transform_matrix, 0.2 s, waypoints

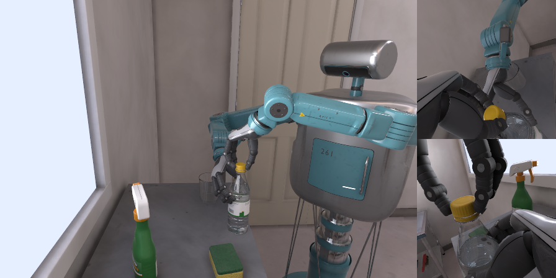R 516 -168 121, 4 79 -61, 100 -4 1, 54, tips 16 10 125, 21 78 125, 4 79 125. L 515 -164 216, 0 0 -100, -1 100 0, 20, tips 25 -30 124, 21 -68 126, 4 -62 123. Camera 1099 224 511, -72 -63 -30, -66 75 2
right matrix: 0.019 0.999 0.041 0.516 0.612 -0.044 0.790 -0.168 0.791 0.010 -0.612 0.121; gripper: 0.054; thumb: 0.016 0.010 0.125; index: 0.021 0.078 0.125; middle: 0.004 0.079 0.125
left matrix: -1.000 -0.010 -0.004 0.515 -0.010 1.000 -0.003 -0.164 0.004 -0.003 -1.000 0.216; gripper: 0.020; thumb: 0.025 -0.030 0.124; index: 0.021 -0.068 0.126; middle: 0.004 -0.062 0.123

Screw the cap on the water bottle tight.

right matrix: 0.019 0.999 0.040 0.516 0.612 -0.044 0.790 -0.168 0.791 0.009 -0.612 0.122; gripper: 0.039; thumb: 0.017 0.044 0.117; index: 0.020 0.059 0.121; middle: 0.004 0.070 0.124
left matrix: -0.992 -0.123 -0.002 0.515 -0.123 0.992 0.000 -0.163 0.001 0.000 -1.000 0.216; gripper: 0.005; thumb: 0.015 -0.058 0.112; index: 0.020 -0.043 0.117; middle: 0.005 -0.058 0.122
